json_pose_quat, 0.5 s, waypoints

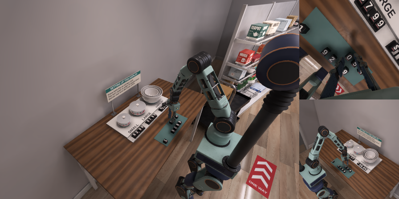R 398 -103 72, 0 0 -100, 90 -43 0, 37. Base. Camera 50 694 944, 46 -63 -62, -81 -59 1
{"arm": {"position": [0.398, -0.103, 0.072], "rotation": [0.002, 0.846, 0.534, 0.001], "gripper": 0.037}, "base": [0.000, 0.000, 0.000]}

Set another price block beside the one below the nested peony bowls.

{"arm": {"position": [0.335, -0.068, 0.070], "rotation": [-0.003, 0.708, 0.707, -0.001], "gripper": 0.041}}
